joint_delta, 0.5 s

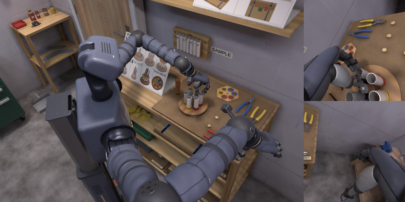R joints -11 126 19 114 100 -49 42, 505 -328 306, 0 0 -100, 100 0 0, 96, tips 15 -12 123, 21 106 124, 4 106 125, -13 107 122, -28 104 102. L joints 95 53 -101 115 58 -63 63, 547 179 137, 0 0 -100, -99 17 0, 12, tips 15 -32 124, 23 -59 126, 6 -59 125, -10 -40 66, -22 -39 60. Torso joints 713. Base. Camera 113 -656 1004, 13 70 -70, 96 -27 -9

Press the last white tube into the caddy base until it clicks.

R498501501499500500500500 L491500497497490506503489t500492500i500508500m500508500r500500500l500500500 B500500500
